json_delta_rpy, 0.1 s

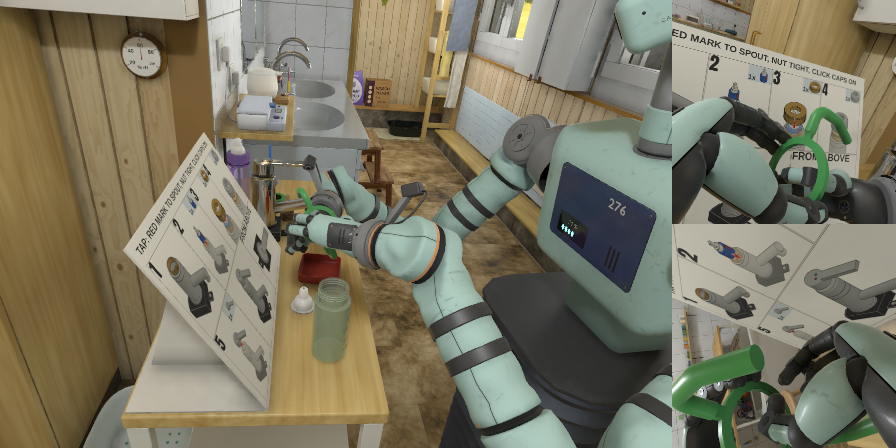R 536 -74 182, 1 94 35, 65 26 -71, 4, tips 14 27 91, 15 50 92, 5 37 54. L 518 -76 205, 3 -91 -41, -99 1 -10, 54, tips 13 -5 105, 18 -72 105, 3 -72 106. Base. Camera 609 488 521, -18 -86 -48, -98 16 7

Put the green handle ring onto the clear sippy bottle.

{"right": {"position": {"x": 0.0, "y": -14.2, "z": -5.0}, "rotation": {"roll": -0.9, "pitch": -0.5, "yaw": -0.2}, "grip": 0.14, "middle": {"middle_x": 0.0, "middle_y": -0.2, "middle_z": 1.2}}, "left": {"position": {"x": -0.2, "y": 0.8, "z": 1.9}, "rotation": {"roll": 1.3, "pitch": -0.4, "yaw": -0.5}, "grip": 0.49}}
